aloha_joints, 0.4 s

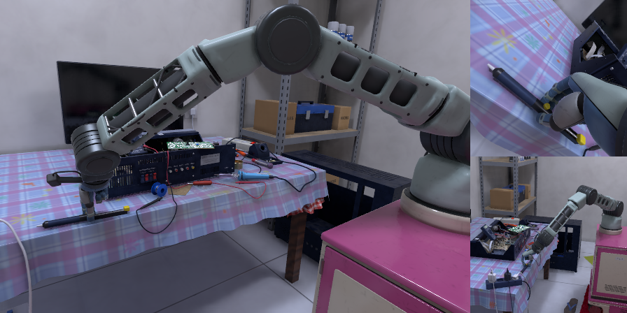R joints -63 65 -9 64 -40 42 92, 777 607 14, 0 0 -100, 100 -7 0, 12, tips 13 28 104, 20 53 105, 6 52 105, -8 33 53, -18 33 48. Camera 72 708 347, 77 -58 -26, -59 -80 5
[-1.098, 1.134, -0.150, 1.112, -0.700, 0.726, 1.614, 0.15, 0.013, 0.028, 0.104, 0.020, 0.053, 0.105, 0.006, 0.052, 0.105, -0.008, 0.033, 0.053, -0.018, 0.033, 0.048]

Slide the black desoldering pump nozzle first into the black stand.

[-1.098, 1.125, -0.148, 1.114, -0.698, 0.732, 1.608, 0.00, 0.015, 0.044, 0.099, 0.019, 0.046, 0.103, 0.005, 0.044, 0.102, -0.008, 0.033, 0.049, -0.017, 0.033, 0.044]
